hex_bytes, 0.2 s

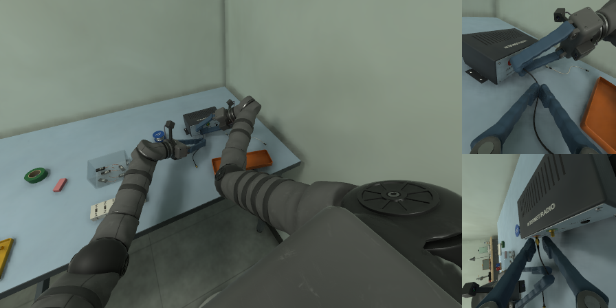R -139 531 659, -84 52 13, 54 80 27, 15. L -128 550 594, 62 41 67, 77 -14 -63, 0. Camera 577, 0 73 69, 100 0 0

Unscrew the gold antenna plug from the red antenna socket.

8008088018BA803865F1A800800800800800800FF7
